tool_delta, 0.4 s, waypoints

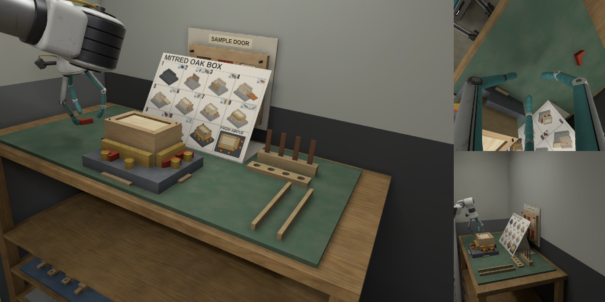R -408 347 1032, 6 97 23, 30 -23 93, 63, tips 0 -38 199, 33 19 200, -33 19 200. Base. Camera 456, 3 39 92, 100 -8 0

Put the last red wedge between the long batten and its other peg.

R511526524499501498501t500500500i500500500m500500500 B500500500
